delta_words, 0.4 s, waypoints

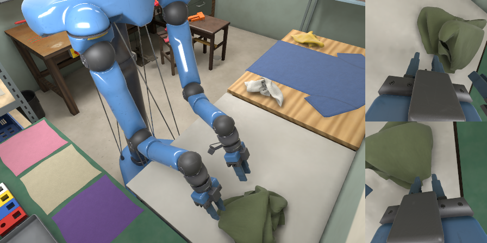R 96 810 342, 42 85 -33, -62 0 -79, 30. L 214 810 488, 39 83 -40, -49 -18 -85, 34. Base. Camera 1047, -2 72 69, 100 3 0

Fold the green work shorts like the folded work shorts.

R right 23 down 41 near 19 tipaway 5 cw 3 tipright 2 L right 18 down 40 near 33 tipaway 7 ccw 21 tipleft 6 close 5 B500500500
